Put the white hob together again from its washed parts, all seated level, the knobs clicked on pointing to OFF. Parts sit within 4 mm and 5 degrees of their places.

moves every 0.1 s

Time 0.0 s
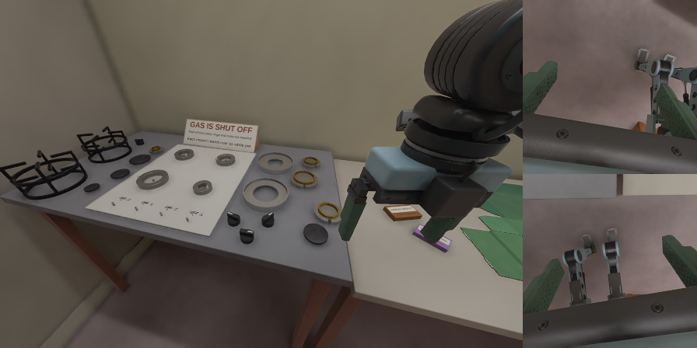C535 R547555287500600500600500498110e618515265 L392560262500600499600500498110e364513190 E502535

hold
R500498500e500504503 L500498500
R500492499e499510509 L500492500e502490498
R500485499e497509511 L500485500e502482497
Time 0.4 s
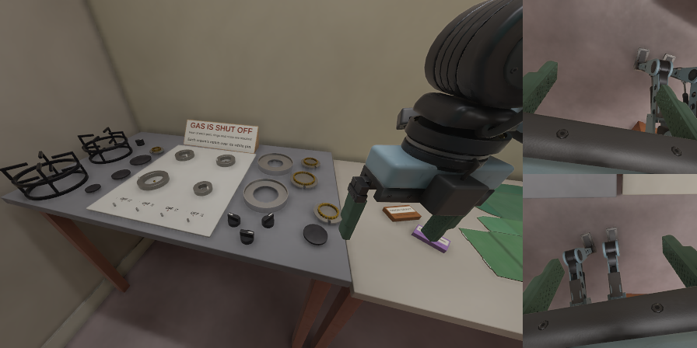C535 R547555287500600500600500498110e618518267 L393560262500600499600500498110e364513191 E502535

R500479500e495504511 L500479500501500500500e502478498
R499475500e494500510 L500475500e501477498
R499476500e494496507 L500476499e500478500
R500477500501500500500e495492504 L500477499e499479500
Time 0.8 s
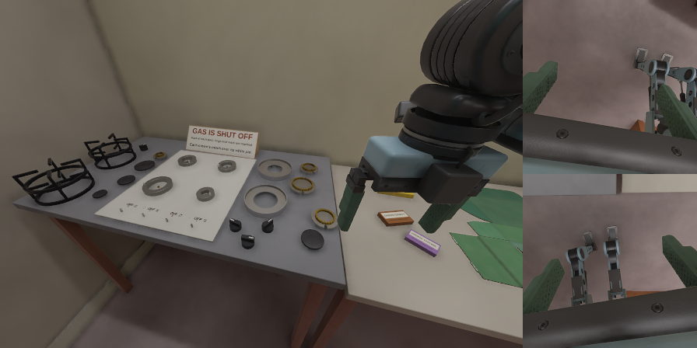C535 R547553290500600500600500498110e615528273 L393558264500600500600500498110e365513192 E502535

R500478499e496490503 L500478500e499479500
R500480499e496489502 L500479500e499480500
R500480500e496489501 L500480500e498481500
R500480500e496488501 L500481500e498481500
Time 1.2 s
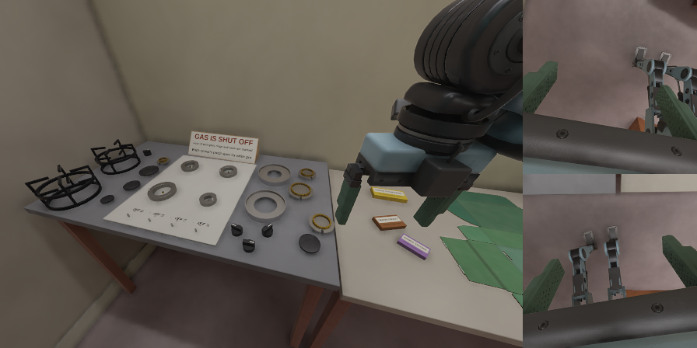C535 R547553293500600501600500498110e614532277 L393558267500600500600500498110e364512195 E502535

R499482500e496487500 L500482500e498482500
R500484500e497487498 L500483500e497483501
R500481500e498484497 L500481500e497481501
R500482500e498482495 L500482501e497481502
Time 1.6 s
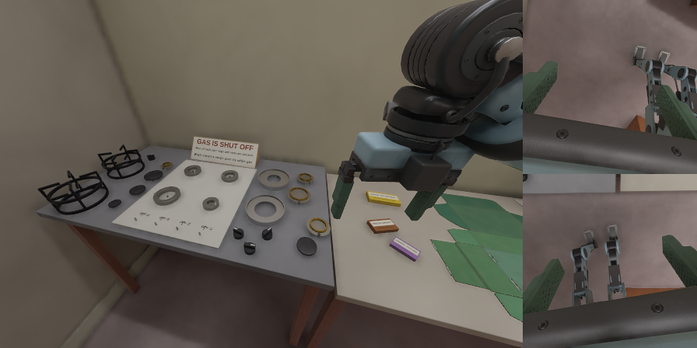C535 R547555298500600501600500498110e612537281 L393560272500600500600500498110e364515201 E502535

R500488501499500500500e500484494 L500487501e496483503
R500497501e501491495 L500495501499500500500e496489504
R500501501499500500500 L500500501
hold
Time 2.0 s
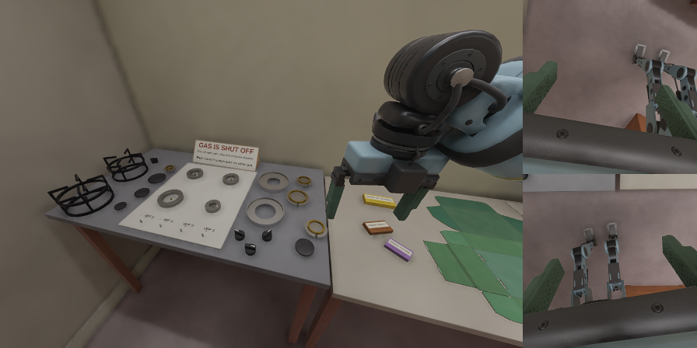C535 R547560301500600499600500498110e612539282 L393565276500600499600500498110e362516205 E502535

R500499500
hold
hold
L500500500 E499508
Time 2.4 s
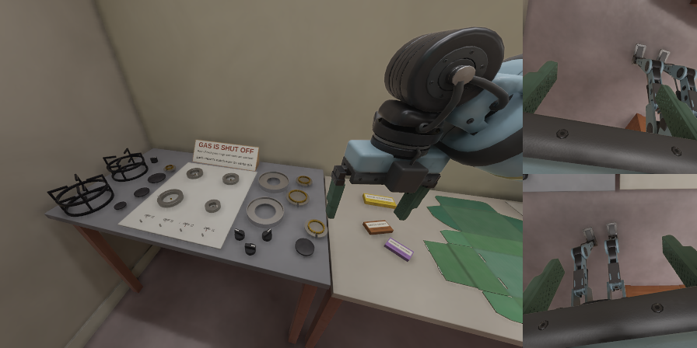C535 R547559301500600500600500498110e612538282 L393564275500600499600500498110e362516205 E502535

E496524
E493537
E494535
hold
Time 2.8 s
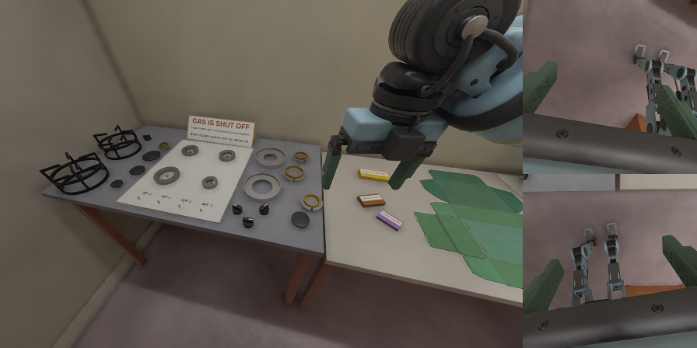C543 R545556303500600500600500500110e611535286 L392561274500600499600500500110e363513203 E500542

hold
hold
hold
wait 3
B502501500
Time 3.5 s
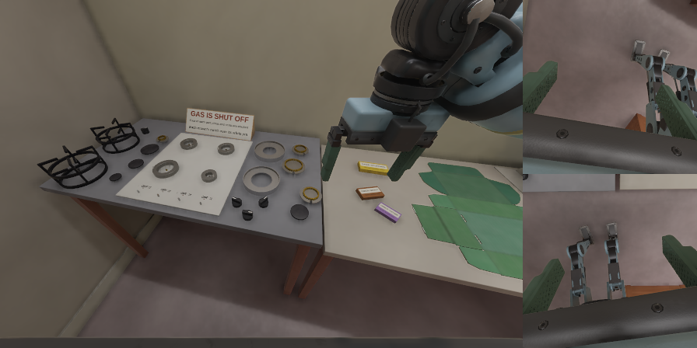C544 R545555304500600500600500500110e611535287 L391560274500600499600500500110e363513203 E500544

B507504501
B513509502
B520514502
B527518502
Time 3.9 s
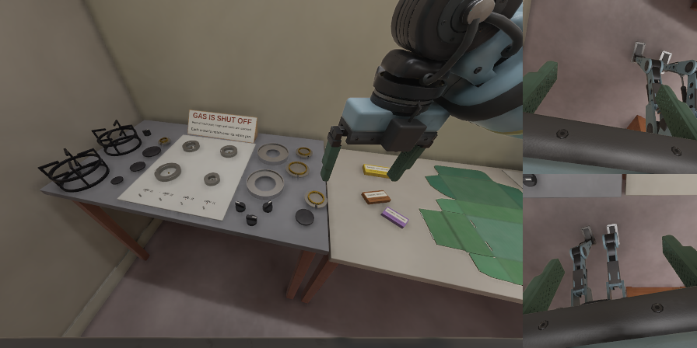C544 R545555304500600500600500500110e610535287 L391560274500600500600500500110e362513204 E500544

R499500502 B533521503
B539525504
B543528505
B547531505
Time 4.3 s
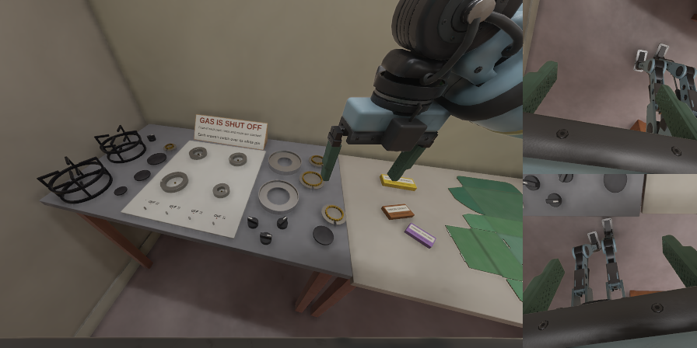C544 R545555304500600500600500500110e613535284 L391560274500600499600500500110e364513201 E500544

B551533506
B554535506
B555536506
B556537506
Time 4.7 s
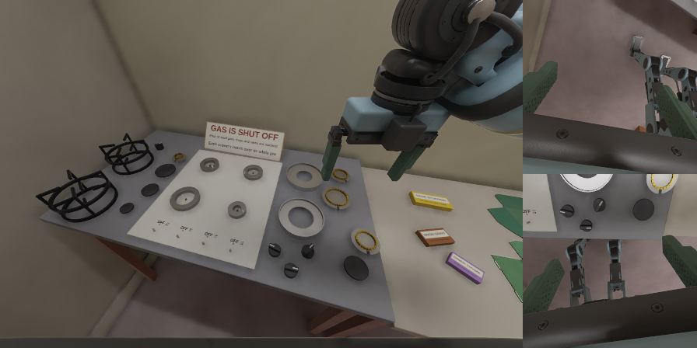C544 R545555304500600500600500500110e613535283 L391560274500600499600500500110e365513200 E500544

B557538506
B557537506
B557537506
B555535506
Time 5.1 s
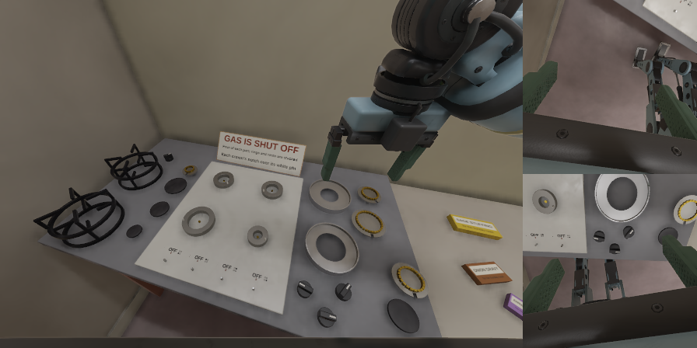C544 R545555304500600500600500500110e613535283 L391560274500600499600500500110e365513200 E500544

B552534506
B548532505
B544529505
B539525504
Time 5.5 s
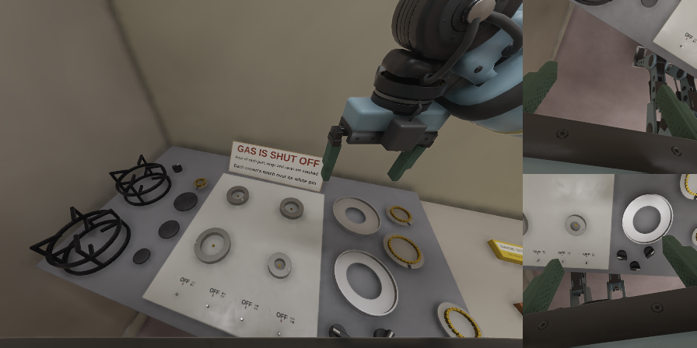C544 R545555304500600500600500500110e613535284 L392560274500600499600500500110e365512201 E500544

B534522504
B529519503
B523515502
B516510502
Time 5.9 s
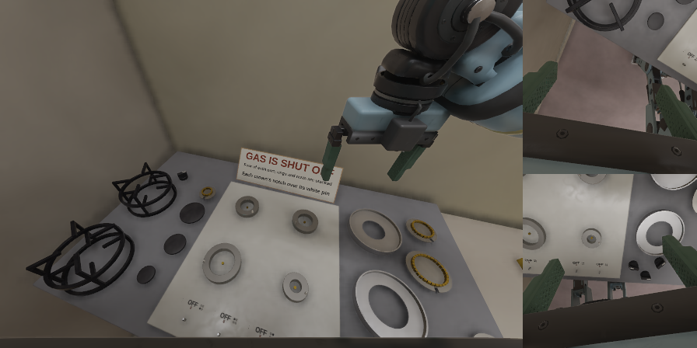C544 R545555304500600500600500500110e611535286 L392560274500600499600500500110e363512203 E500544

B509506501
hold
hold
hold
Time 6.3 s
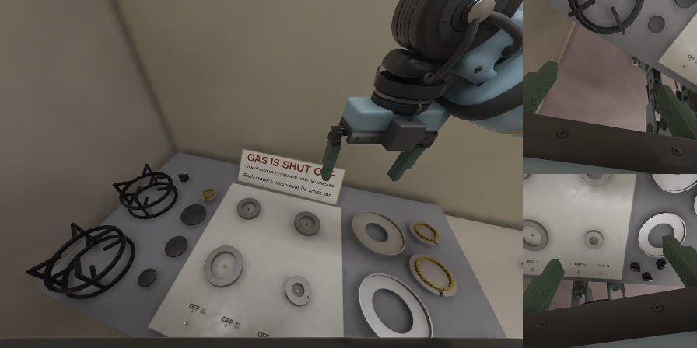C544 R545555304500600500600500500110e611535287 L391560274500600499600500500110e363513203 E500544

hold
hold
hold
L500501500
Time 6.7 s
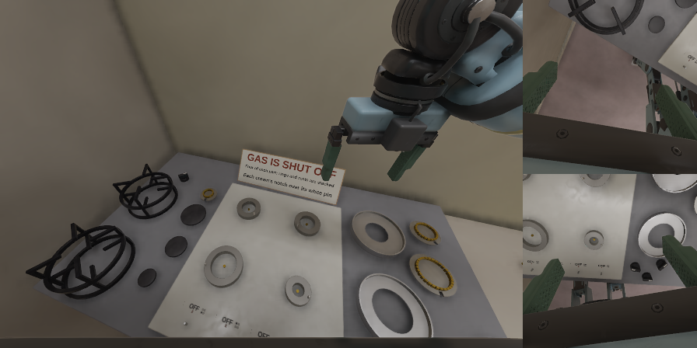C544 R545555304500600500600500500110e611535287 L391560274500600499600500500110e363513203 E500544

L499503501500500499500
L499507502500500498500e496509501
L498510503501500497500e494515501
L498513504501501496500e493518502
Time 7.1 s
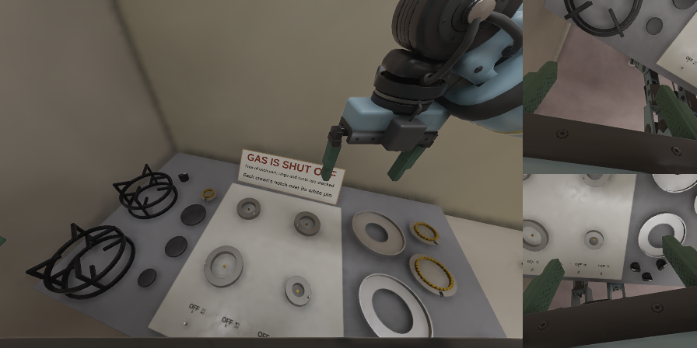C544 R545555304500600500600500500110e611535287 L391564275504600500600496500110e361516203 E500544

L499516506501502496500e493520504
L501519508501502496500e492523507
L503520509501503495500e493524510
L505522511500504495500e492527512
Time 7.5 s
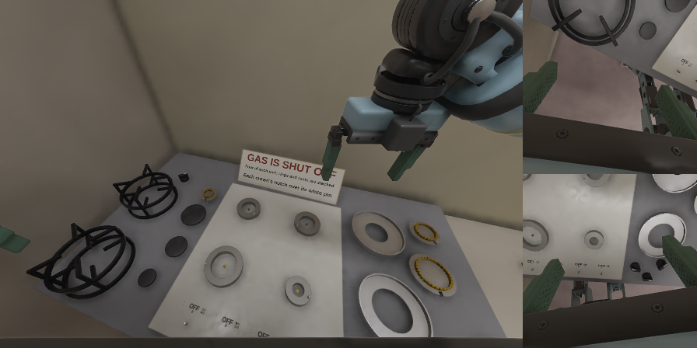C544 R545555304500600500600500500110e611535287 L392572279511599501599489496110e358526206 E500544

L509525513500505495500e493528517
L512524515501506496500e495526519
L515524516501508497500e496525522
L517524517501509498500e497523526
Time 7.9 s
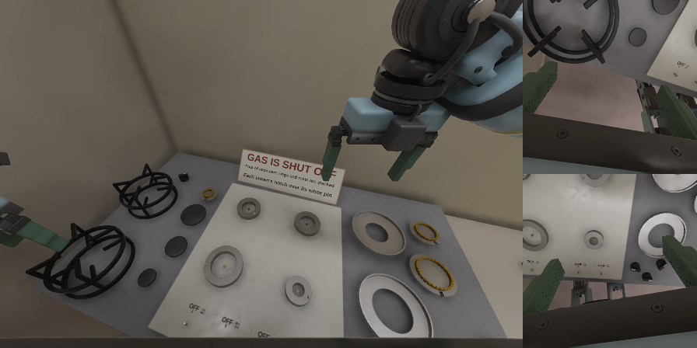C544 R545555304500600500600500500110e611535287 L396582284516599500598484487110e355538215 E500544

L519521519501509499500
L521521518500510500500
L522519517500511501500e502513533
L521516517501511503500e504509531
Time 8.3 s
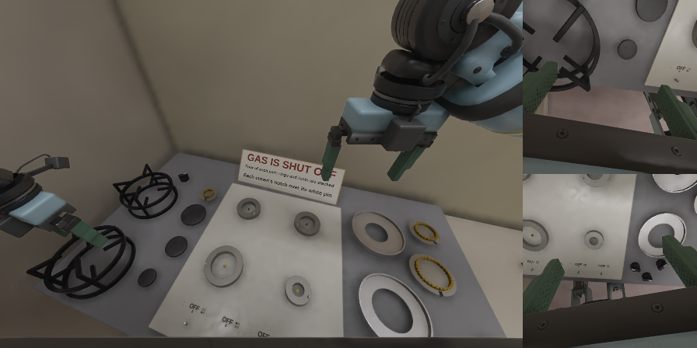C544 R545555304500600500600500500110e611535287 L406592294516599498594484470110e356546228 E500544

L520512516502511504500e505504529
L518512514501511504500e507502529
L515509514502510505500e507498526
L513508512502509505500e508497524
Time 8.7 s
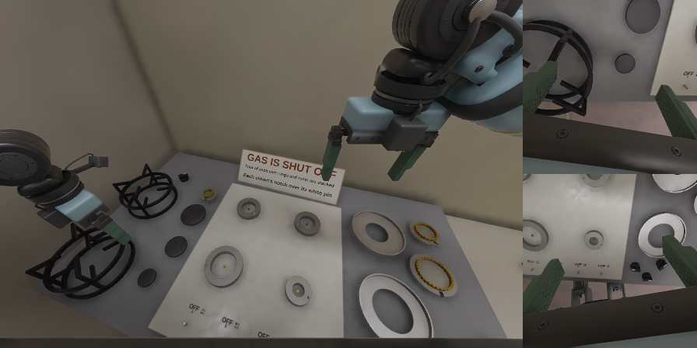C544 R545555304500600500600500500110e611535287 L413596299509600498589491456110e359546241 E500544

L511506510502508505500e507496520
L509504508501506505500e506495517
L507503506501505504500e505495513
L504502505501504503500e504496509
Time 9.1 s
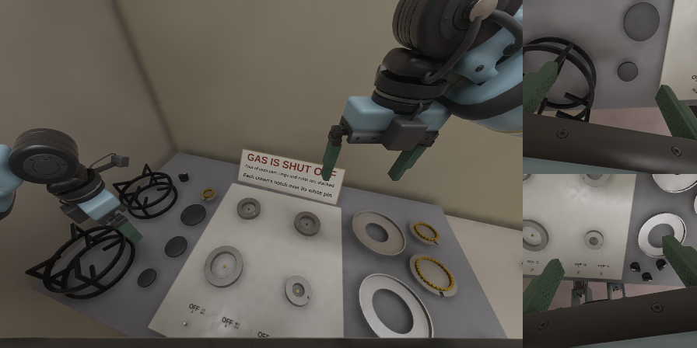C544 R545555304500600500600500500110e611535287 L417598303501600500585499447110e361544249 E500544

L502502503501503502500e503497506
L501501502
hold
hold
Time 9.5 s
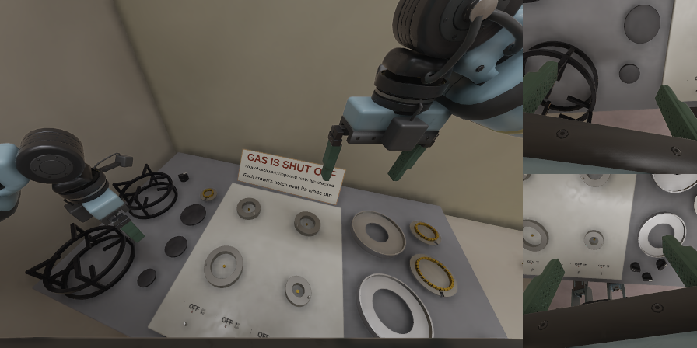C544 R545555304500600500600500500110e611535287 L418598304500600500583500445110e362543250 E500544

hold
R503508502e506497495 L500504499
R508517505500501500460e513497490 L500507500
R515529508500501500460e521499484 L501511500
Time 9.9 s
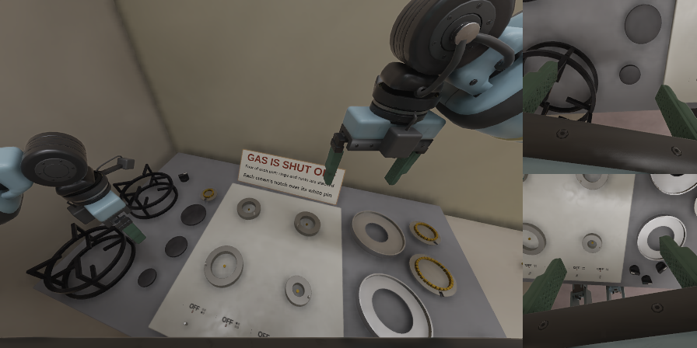C544 R547560305500600500600500500097e614534285 L418601304500600500584500445110e362544250 E500544

R520540511500501500460e524502481 L501513500499500500500
R523547513500502500460e523512482 L501511500
R525552514501502500460e520521484 L500509500
R525554514501502500460e517525485 L500506500
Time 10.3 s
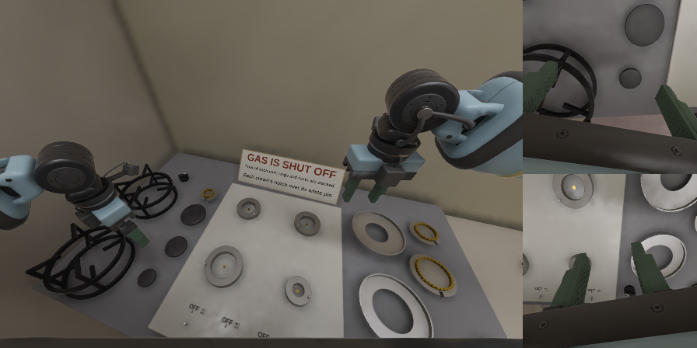C544 R558582311500600500600500497040e623539277 L418605304500600499584500445110e362545251 E500544

R525554514500502500473e514524486 L500503500
R526553515
R525554514500501500500
R525553514501502500500
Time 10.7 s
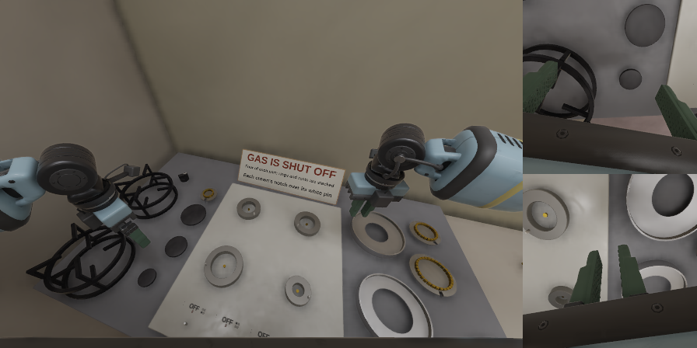C544 R568606317500600499600500495020e628549272 L418606304500600499584500445110e362545251 E500544

R524550513501502500500
R520542511
R515533508500501500500
R509520505 L500500500
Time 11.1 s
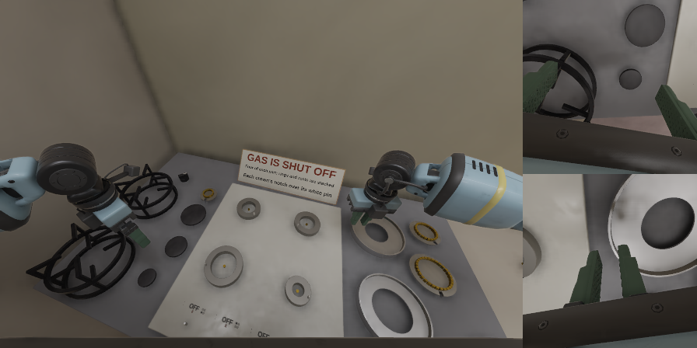C544 R576623321500600499600500493020e630556269 L418606304500600499584500445110e362545251 E500544

R505509503
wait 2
R500500500
hold
R500501500
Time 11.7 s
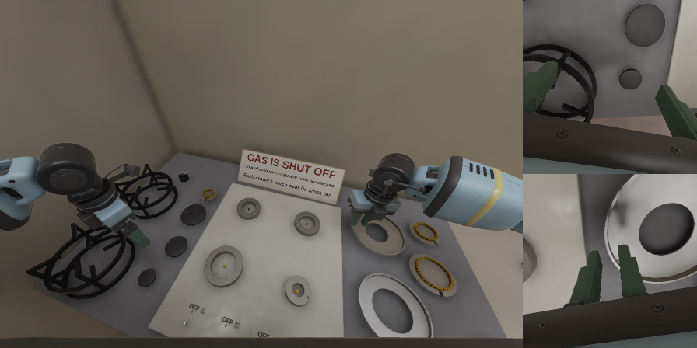C544 R577624322500600500600500493020e630557268 L418606304500600499584500445110e362545251 E500544

R499507499
R497515498501501499500
R498520498
R499520499
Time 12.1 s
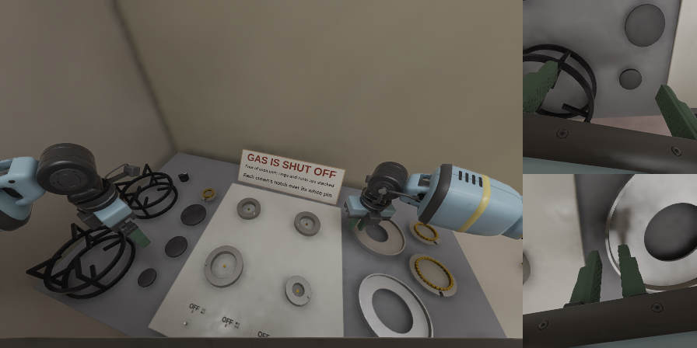C544 R577631321501600500600499492020e629560269 L418606304500600499584500445110e362545251 E500544

R500514500
R500507500500500500480
hold
hold
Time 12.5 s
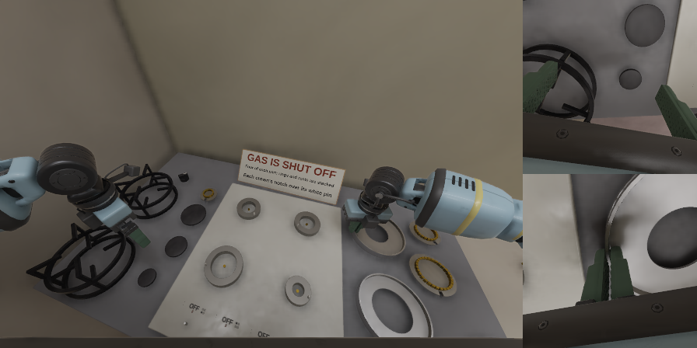C544 R577633321501600500600499492004e629561269 L418606304500600499584500445110e362545251 E500544

hold
R499499500 L501500501
R499492500 L503502506
R497483499 L507504513500501500460
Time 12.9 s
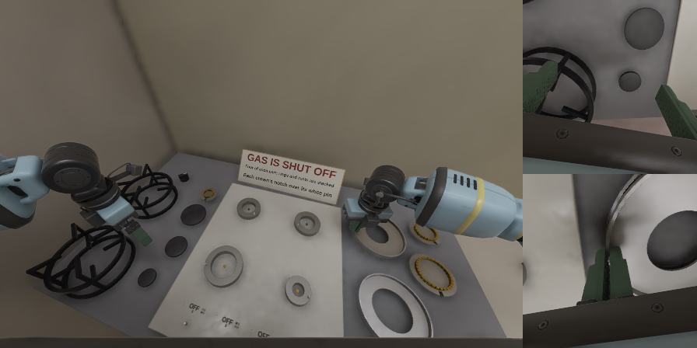C544 R576631321500600500600500492003e629561269 L419607306500600499583500445110e363545252 E500544

R488476493 L513508523500502500460
R475473485500500499500 L518511531500503500460
R461480477500500498500 L521513539500503500463
R452489473500500498500 L524514544501503500500
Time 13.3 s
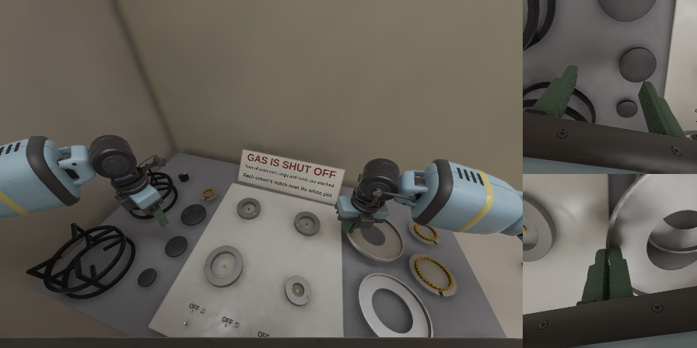C544 R563622313502600501600498492003e627559271 L427612321500600499581499441061e370547265 E500544

R449497471499500498500 L526516546501503500500
R449500470499500498500 L526516546501504500500e536506537
R449501469 L525516546501504500500
R449501469500499498500 L525514546501504500500
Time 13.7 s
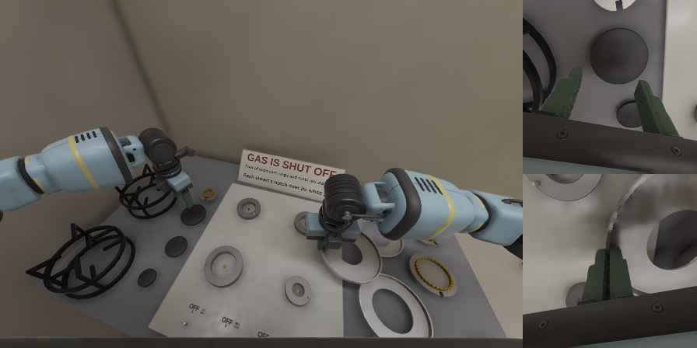C544 R541621300504600500600496492003e615563282 L438619341500600499578500437059e386551281 E500544

R449501470e455508528 L524514544501503500500
R449501470500500498500 L523514541501503500500
R449500470 L518512533
R451500471499500499500 L513507525501502500500
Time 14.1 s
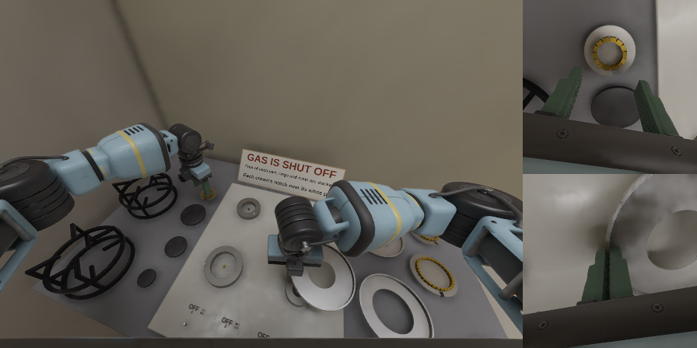C544 R521622288507600500599493492003e594567293 L447623355500600499575500434059e404555292 E500544

R460500476500500499500 L508504515
R470501482500500499500 L504503507
R482500489 L501501503
R491500494
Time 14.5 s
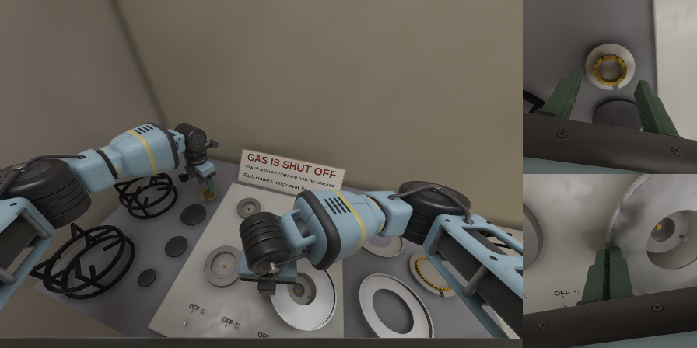C544 R507622280508600500599492492003e578570296 L449625360500600500574500433059e410556294 E500544

R497500498
L500500500
hold
R500499500500500499500
hold
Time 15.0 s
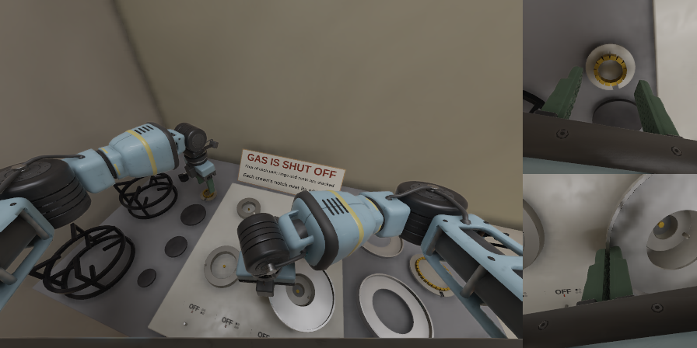C544 R507622279508600500599492492003e576570296 L449625360500600500574500433059e410556294 E500544

R500501501
R501508504
R502516505500500500500 L500501500
R502520504 L500508499
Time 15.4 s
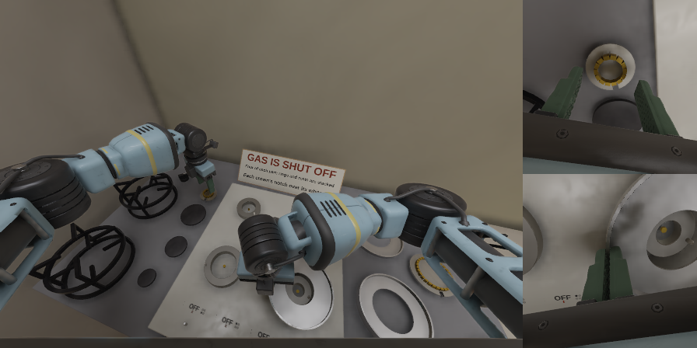C544 R507624280508600500599492492003e577571296 L449625360500600500574500433059e410556294 E500544

R501520502501500500500 L499515498
R500517500 L499519498e503506500
R500513500 L500519499
R500509500 L500514500
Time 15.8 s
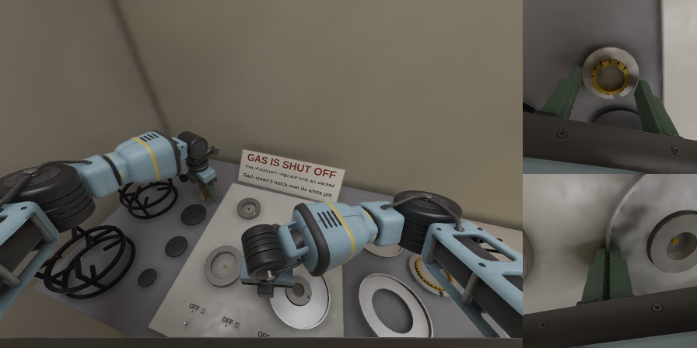C544 R507633281508600501599492492003e578575294 L449632360500600500574500433059e411559294 E500544

R500505500500500500511 L500508500499500500468
hold
R500502500500500500500
hold
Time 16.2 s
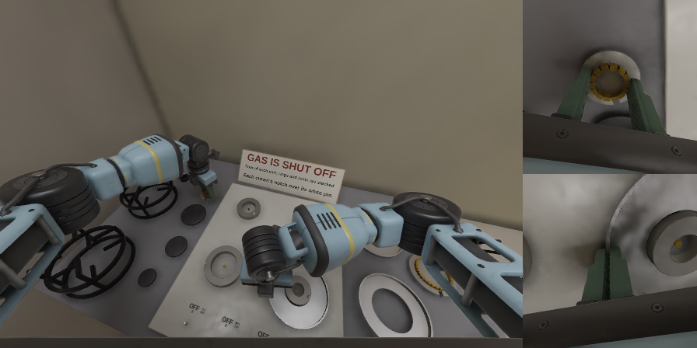C544 R507634281507600500599493492003e578575294 L449635360500600500574500433041e412561295 E500544

hold
R501502500
hold
hold
R500500500 L500499500
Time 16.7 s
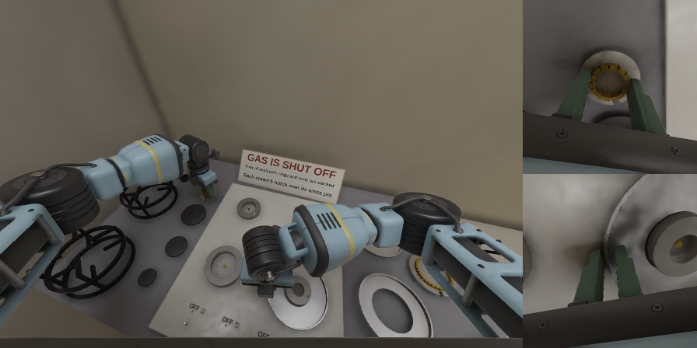C544 R507634281507600500599493492014e578575294 L449635360500600500574500433040e412561295 E500544

R500494500 L501492499500499500500
R503487500500502500506 L504484496500497500500
R513482501501510500500 L514479485500492500500
R526482502501518500500 L525480472500487500500
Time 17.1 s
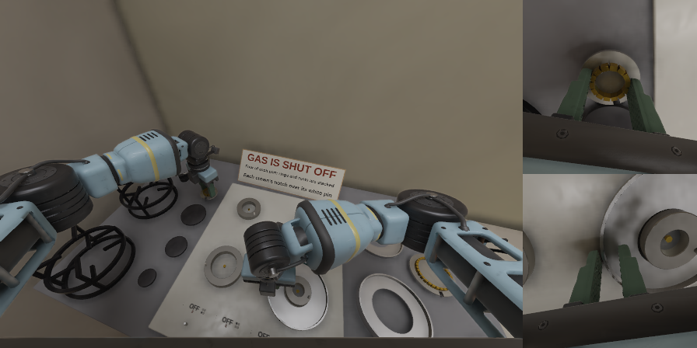C544 R510630281508600500599493486020e581573295 L452629357500600500578500438040e409558294 E500544

R538486503501524501500 L534486463500484500500
R545491503501527501500 L539491458500483500500e496494500
R547496503501528500500 L541495456499482500500e502496502
R548498504501528500500 L541496455499482500500e507499503
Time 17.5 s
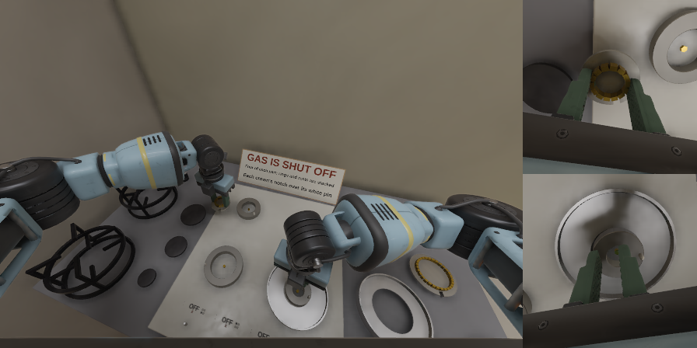C544 R528625283506600499586494449020e600571288 L468624339500600500592501460040e407555293 E500544

R548498504501528501500 L541497455499482500500e511502504
R547498504501528501500 L542497455499482499500e515503505
R547498504501527501500 L542498455499482499500e520504506
R548498504501527501500 L541497456500481500500e524504506
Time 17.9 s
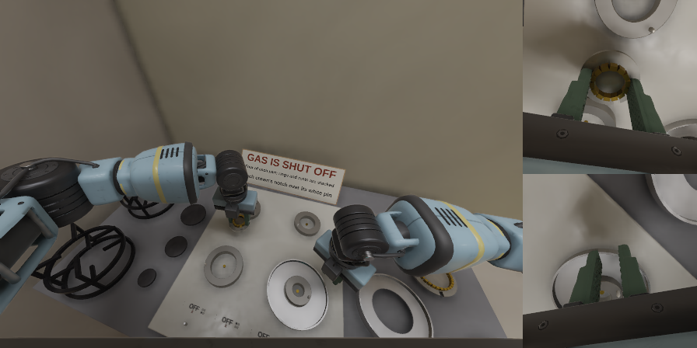C544 R549624285504600499557497418020e622568274 L486623320500600500599500486040e413556296 E500544

R548499504501528501500 L540498455499481500500e528505507
R547498504501528501500 L541497455499482500500
R547499504501527501500 L541497456500482500500
R545498504502526501500 L541496457500482500500
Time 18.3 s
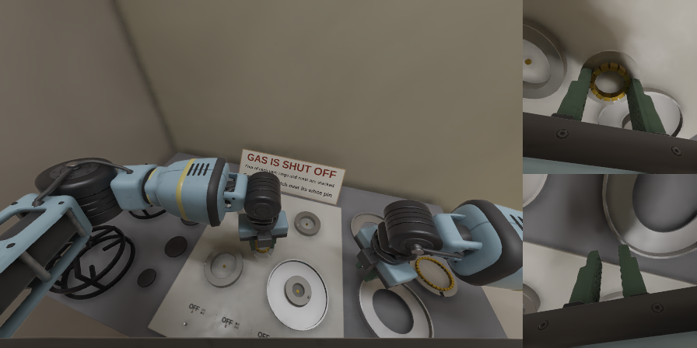C544 R567623286502600499523498403020e637561255 L502621302500600500600500510040e427559298 E500544

R537499503501522501500 L540497456499482500500
R527499502501516501500 L538497458500483499500
R517499502501508501500 L531497466500486499500
R508499502500503500500 L524498474500489500500e529501497
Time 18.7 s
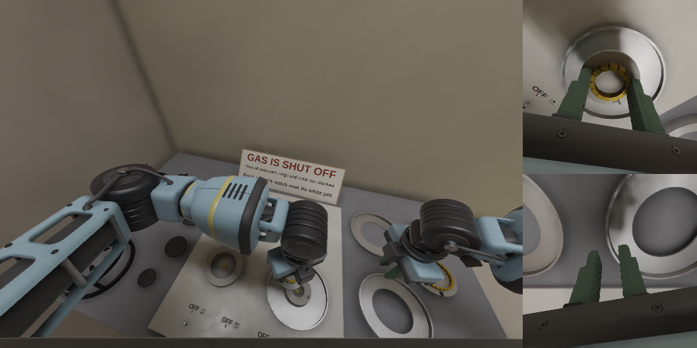C544 R582623287500600500493500400020e643556243 L520620282500600500593500537040e444562298 E500544

R502500501 L515499484500493500500
L507499492
L502500497
R500500500
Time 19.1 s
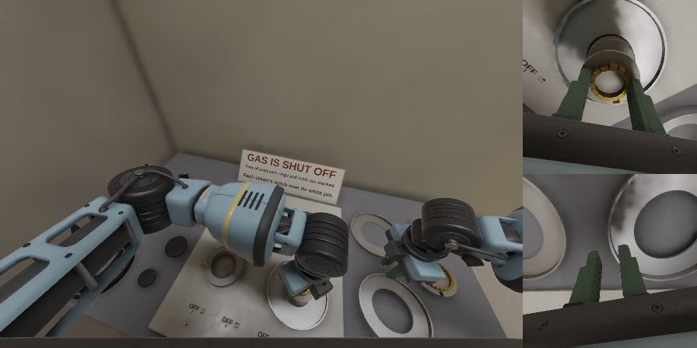C544 R583623288501600500492500400020e643556243 L525620278500600500590500543040e450562298 E500544

hold
hold
L500506501
R500501500 L500512502
R499508499 L500516502499499500500
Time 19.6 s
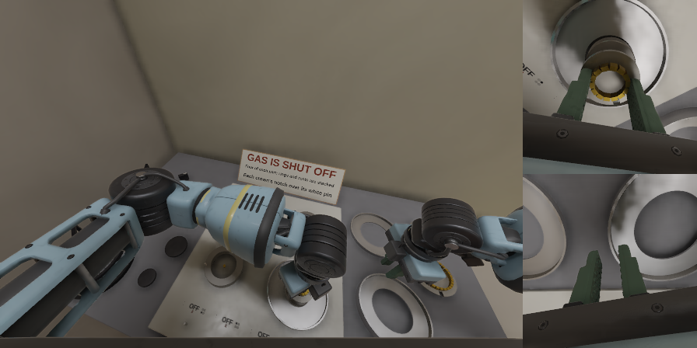C544 R583623288501600500492500400020e643556243 L525622278500600500590500543040e450564297 E500544

R499516498 L499518502
R499521499 L500516501
R499521500501499501500 L500511500
R500515499 L500507500
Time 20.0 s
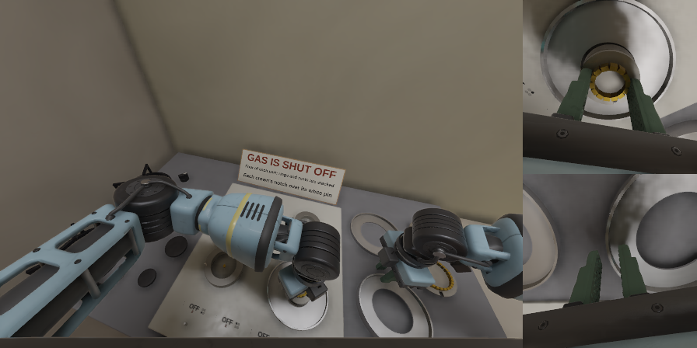C544 R582631287500600500493500400020e643559244 L525629278500600499590500543040e449568296 E500544

R500507499500500500480 L500504500500500500514
R500503500 L500502500
hold
hold
